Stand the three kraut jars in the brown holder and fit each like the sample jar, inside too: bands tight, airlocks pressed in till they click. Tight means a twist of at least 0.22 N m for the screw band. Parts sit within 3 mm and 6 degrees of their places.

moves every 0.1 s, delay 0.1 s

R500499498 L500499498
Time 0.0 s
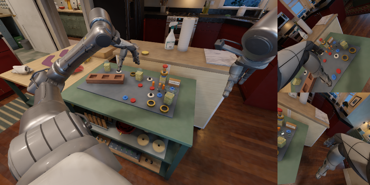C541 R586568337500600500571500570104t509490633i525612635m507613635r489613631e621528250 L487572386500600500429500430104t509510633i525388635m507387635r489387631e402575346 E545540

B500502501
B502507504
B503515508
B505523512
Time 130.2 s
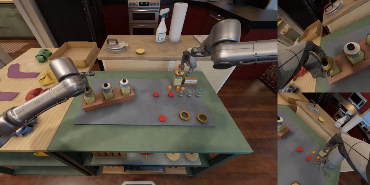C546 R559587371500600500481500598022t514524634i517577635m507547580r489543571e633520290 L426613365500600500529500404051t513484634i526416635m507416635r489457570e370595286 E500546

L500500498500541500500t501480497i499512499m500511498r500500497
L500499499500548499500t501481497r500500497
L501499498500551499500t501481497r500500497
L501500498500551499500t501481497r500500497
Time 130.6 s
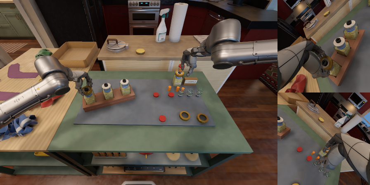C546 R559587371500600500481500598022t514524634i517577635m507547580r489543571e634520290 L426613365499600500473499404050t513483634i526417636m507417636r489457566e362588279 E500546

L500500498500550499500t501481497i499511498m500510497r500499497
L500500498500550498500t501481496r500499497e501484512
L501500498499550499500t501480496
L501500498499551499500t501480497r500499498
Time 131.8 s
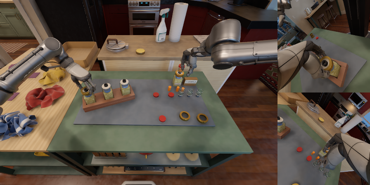C546 R559587371500600500481500598022t514524634i517577635m507547580r489543571e633520290 L427613364501600500406501533054t513486634i526416635m507416636r489455561e370576297 E500546

L500499499t500500499i500499500m500499500
Lt500503500i500496500m500496500
Lt499507500i500492500m500492500r500501505
Lr500501506
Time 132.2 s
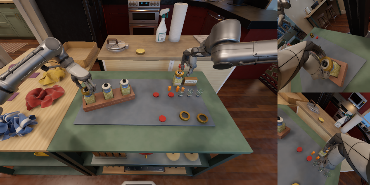C546 R559587371500600500481500598022t514524634i517577635m507547580r489543571e633520290 L427613364500600500406500533062t512490634i526412635m507412636r489455562e370576297 E500546

Lt500502500r500500507
L500499499500495500500t500499500r500500506
L500499499500483500500
L500499499500470500500
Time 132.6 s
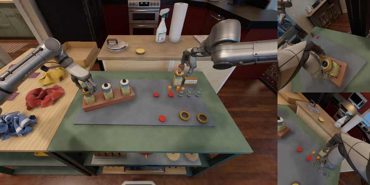C546 R559587371500600500481500598022t514524634i517577635m507547580r489543571e633520290 L427613364500600500403500523067t512492634i526408635m507408635r489456570e368576295 E500546

L500499499501459500500
L499499499501452500500
L500499499501449499500
L500499500501450499500
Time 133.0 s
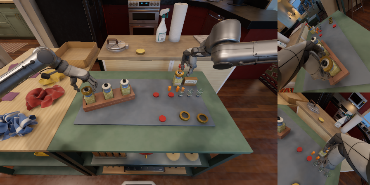C546 R559587371500600500481500598022t514524634i517577635m507547580r489543571e634520290 L426613364499600499409499459067t512491634i526408635m507408635r489456571e360576282 E500546

L501499500501450500500e492510480
L501499499501450500500
L501499499502450500500
L501499499502449500500
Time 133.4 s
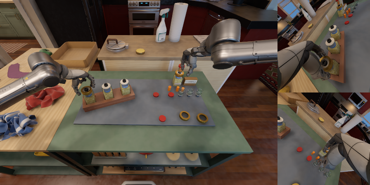C546 R559587371500600500481500598022t514524634i517577635m507547580r489543571e633520290 L426613364500600499458499409067t512491634i526408635m507408635r489456571e358581277 E500546

L501500499501449500500
L500499500501452501500
L501499500501459501500
L501499499500469501500t501497500i500503500m500503500
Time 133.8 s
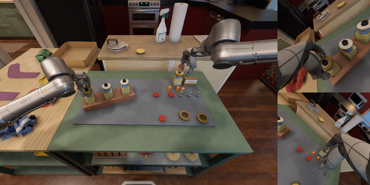C546 R559587371500600500481500598022t514524634i517577635m507547580r489543571e633520290 L426613365501600500524500403067t512491634i526408635m507408635r489456571e367591284 E500546

L500500499500483501500t501493500i500506500m500506500
L500500499t502491500i500509500m500509500
Lt502489500i500511500m500511500
Lt502490500i500511500m500511500
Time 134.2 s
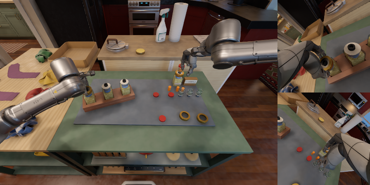C546 R559587371500600500481500598022t514524634i517577635m507547580r489543571e633520290 L426613364501600501539500408052t513484634i526416636m507416636r489456571e370593287 E500546

Lt500496500i499502500m500502499
L500499499500505501500t501488498i499504499m500504498r500500498
L501500499500517501500t501480497i498507499m500507497r500500497
L500500498500531500500t501481497i499508499r500500497
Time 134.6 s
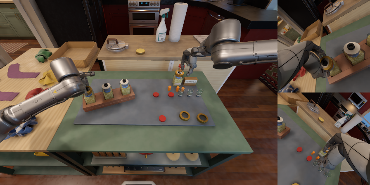C546 R559587371500600500481500598022t514524634i517577635m507547580r489543571e633520290 L426614364499600500529500404051t513483634i526416636m507416635r489456569e368591286 E500546

L500499498500542499500t501480497i499511499m500510498r500500497
L500500499500548499500t501481497r500500497
L501500499500550499500t501481497i499511498r500500497
L501500498500550499500t501481497r500499497
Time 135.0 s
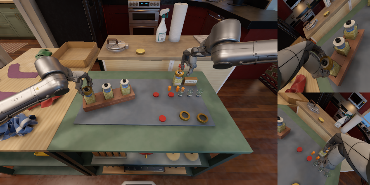C546 R559587371500600500481500598022t514524634i517577635m507547580r489543571e634520290 L427614365499600500464499407050t513483634i526416636m507416635r489456565e359582277 E500546

L501500498500550499500t501481497r500499497e494479502
L500500499500550499500t501480497r500499497
L501500499499550499500t501480497
L501499498499550499500t501480497r500499498
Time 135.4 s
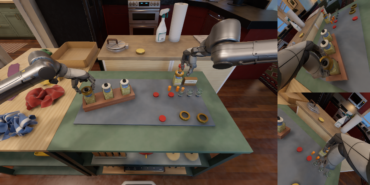C546 R559587371500600500481500598022t514524634i517577635m507547580r489543571e633520290 L426614365499600500411499453050t513483634i526417635m507417635r489455562e358574281 E500546

L501499498499551499500t501480497
L501500498499548499500t501480497
L501499498500542500500t501480497
L501499498500531500500t500488499i499506500m500506499
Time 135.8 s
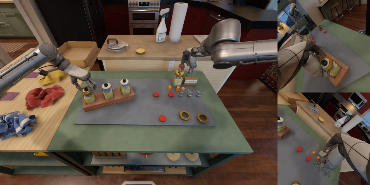C546 R559587371500600500481500598022t514524634i517577635m507547580r489543571e633520290 L427614364501600501402501520050t513483634i526417635m507417635r489454560e367574293 E500546

L501499498499516501500t500498500i500501500m500501500
L500498498t500500499i500499500m500499500
Lt500500499
Li500499500m500499500
